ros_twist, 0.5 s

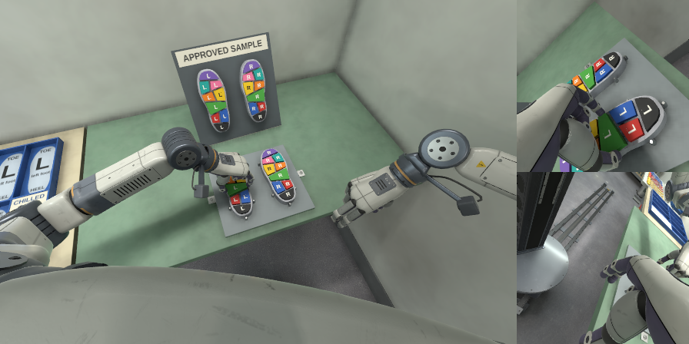R 365 -188 106, 0 1 -100, -49 87 1, 86, tips 15 -4 124, 24 98 126, 6 98 126, -10 40 66, -22 39 60. L 424 127 46, -1 1 -100, -47 88 1, 37, tips 15 -11 124, 16 -81 126, 7 -45 63, -10 -42 56, -22 -42 51. Base. Head 10 57. Camera 119 12 625, 53 9 -84, 17 -99 0

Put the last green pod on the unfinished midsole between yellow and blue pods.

right_twist: {linear: {x: 0.000, y: 0.000, z: 0.000}, angular: {x: 0.00, y: 0.00, z: 0.00}}
right_gripper: {position: 0.087}
right_thumb: {thumb_x: 0.000, thumb_y: 0.000, thumb_z: 0.000}
right_index: {index_x: 0.000, index_y: 0.000, index_z: 0.000}
right_middle: {middle_x: 0.000, middle_y: 0.000, middle_z: 0.000}
right_ring: {ring_x: 0.000, ring_y: 0.000, ring_z: 0.000}
right_little: {little_x: 0.000, little_y: 0.000, little_z: 0.000}
left_twist: {linear: {x: 0.000, y: 0.000, z: -0.005}, angular: {x: 0.00, y: 0.00, z: 0.00}}
left_gripper: {position: 0.042}
left_thumb: {thumb_x: -0.001, thumb_y: 0.035, thumb_z: 0.002}
left_index: {index_x: -0.001, index_y: -0.034, index_z: 0.003}
left_middle: {middle_x: 0.000, middle_y: 0.000, middle_z: 0.000}
left_ring: {ring_x: 0.000, ring_y: 0.000, ring_z: 0.000}
left_little: {little_x: 0.000, little_y: 0.000, little_z: 0.000}
cmd_vel: {linear: {x: 0.000, y: 0.000}, angular: {z: 0.000}}
head: {pan: 0.00, tilt: 0.00}
